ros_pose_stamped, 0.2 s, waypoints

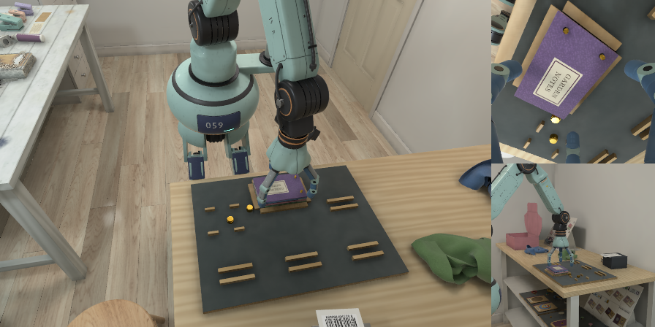R 422 104 67, -1 -1 -100, 100 7 -1, 121, tips 0 -68 147, 60 34 147, -60 34 147. Base. Camera 848 -93 615, -68 16 -72, 19 98 4
pose: {position: {x: 0.4218, y: 0.1039, z: 0.0669}, orientation: {x: -0.682, y: -0.731, z: 0.004, w: 0.000}}
gripper: {position: 0.1212}
thumb: {thumb_x: 0.0000, thumb_y: -0.0683, thumb_z: 0.1468}
index: {index_x: 0.0596, index_y: 0.0343, index_z: 0.1468}
middle: {middle_x: -0.0597, middle_y: 0.0341, middle_z: 0.1469}
base: {forward: 0.0000, left: 0.0000, turn_left: 0.000}

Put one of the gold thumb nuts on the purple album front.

pose: {position: {x: 0.4284, y: 0.0833, z: 0.0777}, orientation: {x: -0.597, y: -0.802, z: 0.004, w: 0.000}}
gripper: {position: 0.1051}
thumb: {thumb_x: 0.0000, thumb_y: -0.0633, thumb_z: 0.1467}
index: {index_x: 0.0498, index_y: 0.0287, index_z: 0.1469}
middle: {middle_x: -0.0500, middle_y: 0.0285, middle_z: 0.1469}
base: {forward: 0.0001, left: 0.0001, turn_left: 0.000}
